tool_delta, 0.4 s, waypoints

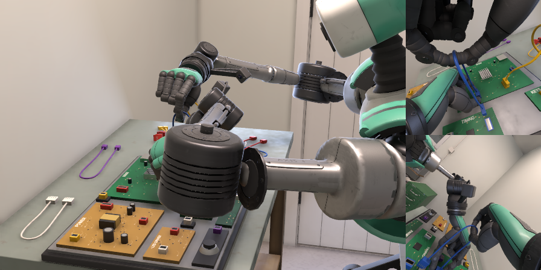R -49 339 1077, -27 73 -62, -10 -66 -74, 0, tips 17 41 107, 19 51 108, 7 45 62, -10 43 56, -22 42 51. L -54 464 1090, 7 93 36, 98 1 -21, 9, tips 17 -30 124, 16 -64 126, 7 -45 63, -10 -43 56, -22 -42 51. Base. Camera 514, 0 32 95, 100 0 0

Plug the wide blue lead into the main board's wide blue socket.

R500500500t502509494i502491494m500500501r500500500l500500500 L477522469501500499509t499506500i499494499m500501506r500501504l500501503 B500500500
